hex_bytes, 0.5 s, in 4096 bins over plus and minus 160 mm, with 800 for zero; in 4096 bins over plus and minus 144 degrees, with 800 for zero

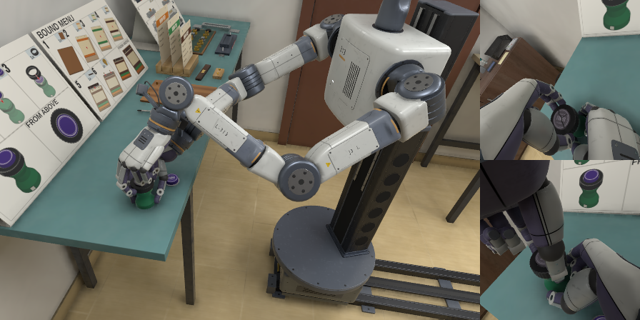R -187 585 558, 2 67 -74, -100 0 -2, 25, tips 15 20 124, 14 73 125, 6 45 63, -10 43 56, -22 41 51. L -188 527 553, 0 100 1, 66 -1 75, 45, tips 15 -15 124, 24 -76 125, 6 -75 125, -9 -40 59, -21 -39 53. Base. Camera 599, 4 63 78, 100 -7 0

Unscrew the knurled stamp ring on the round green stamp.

800800800800800800E6F8008008008008008008008008008008008008008008007EF7FF7FB802804553AEE8008008008008008008017F980C7FB7F67ED7FB7F37F6800800800
